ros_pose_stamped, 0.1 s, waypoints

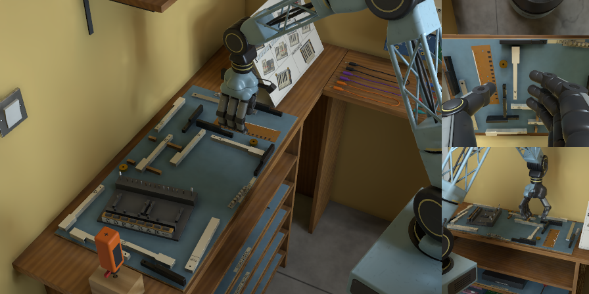R 710 -40 134, 0 0 -100, -18 98 0, 61, tips 0 -50 176, 30 34 178, 0 34 178, -30 34 178. Camera -124 1021 1223, 49 -57 -67, -76 -65 0
pose: {position: {x: 0.7102, y: -0.0399, z: 0.1338}, orientation: {x: 0.091, y: -0.996, z: 0.001, w: 0.001}}
gripper: {position: 0.0609}
thumb: {thumb_x: 0.0000, thumb_y: -0.0498, thumb_z: 0.1757}
index: {index_x: 0.0303, index_y: 0.0344, index_z: 0.1780}
middle: {middle_x: 0.0000, middle_y: 0.0344, middle_z: 0.1780}
ring: {ring_x: -0.0303, ring_y: 0.0344, ring_z: 0.1780}

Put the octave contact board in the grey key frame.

pose: {position: {x: 0.7231, y: -0.0746, z: 0.1342}, orientation: {x: 0.113, y: -0.994, z: -0.001, w: 0.001}}
gripper: {position: 0.0448}
thumb: {thumb_x: 0.0000, thumb_y: -0.0350, thumb_z: 0.1757}
index: {index_x: 0.0303, index_y: 0.0318, index_z: 0.1781}
middle: {middle_x: 0.0000, middle_y: 0.0318, middle_z: 0.1781}
ring: {ring_x: -0.0303, ring_y: 0.0318, ring_z: 0.1781}
